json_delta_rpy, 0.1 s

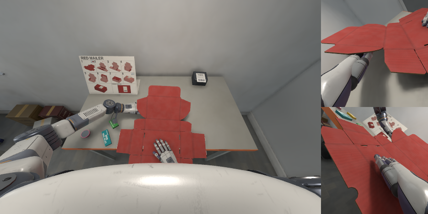R 245 -14 736, 32 19 -93, 80 47 37, 32, tips 55 104 74, 26 145 95, 4 157 96, -18 147 92, -40 124 84. L 522 154 804, 10 -35 -93, -24 90 -36, 28, tips 50 -105 75, 27 -144 96, 4 -153 102, -18 -145 98, -40 -123 85. Base. Head 0 56. Camera 120 0 1496, 56 0 -83, 0 -100 0

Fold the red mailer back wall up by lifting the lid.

{"right": {"grip": 0.18, "index": {"index_x": -0.2, "index_y": -2.1, "index_z": 1.2}, "middle": {"middle_x": 0.0, "middle_y": -1.1, "middle_z": 1.0}, "little": {"little_x": -0.2, "little_y": 1.1, "little_z": -1.4}}, "left": {"position": {"x": -14.9, "y": -5.0, "z": 4.8}, "rotation": {"roll": 1.7, "pitch": 0.6, "yaw": -1.2}, "thumb": {"thumb_x": 4.1, "thumb_y": 1.4, "thumb_z": -0.8}}}
